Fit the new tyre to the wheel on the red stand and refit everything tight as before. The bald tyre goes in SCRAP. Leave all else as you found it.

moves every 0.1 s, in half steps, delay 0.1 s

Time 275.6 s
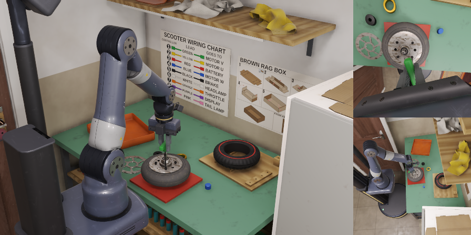C527 R487724617500600500596500471015e456603568

R501502499500382500500
R501502499501380499500
R501502499501382499500
R500502500500380500500
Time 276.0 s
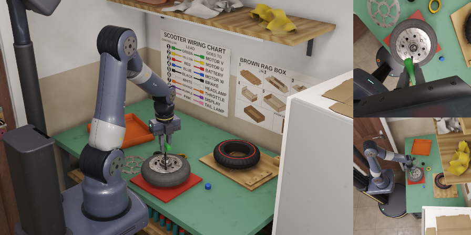C527 R488724617500600500583500555015e456603568

R500502500499382499500
R500502500499382499500
R500502500500382500500
R500502500500382500500
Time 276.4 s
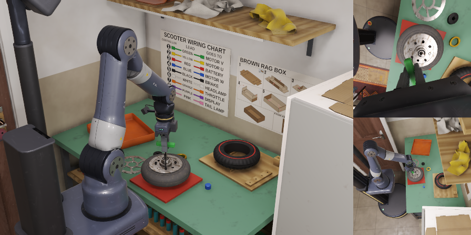C527 R488724617500600500510500600015e456603569

R499502499500382500500
R499502499500388500500
R499502499500430500500
R500502497500474500500
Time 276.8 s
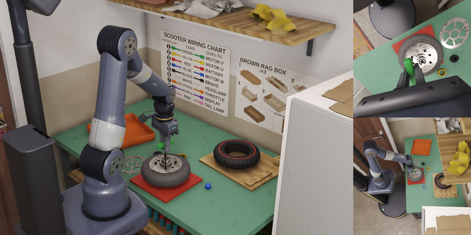C527 R488724618500600500435500576015e456603569

hold
hold
R500494497500506500500
R500488497500518500500
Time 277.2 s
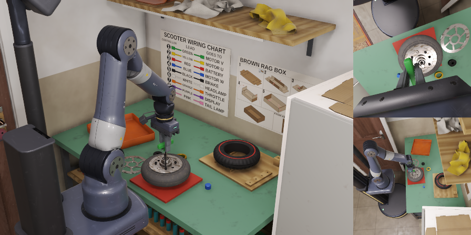C527 R488724618500600500432500573015e456603569

R500490497500556500500
R501496499500596500500
R500498500501614501500
R499498499501618501500
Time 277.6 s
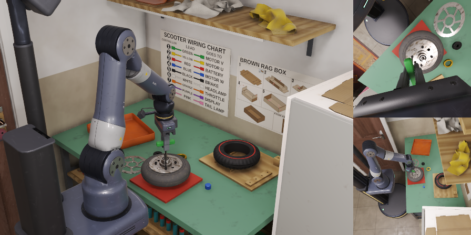C527 R488723617500600500476500597015e456602567

R500498497500618503500
R500500497499616501500
R501500499500618500500
R499498499500618500500
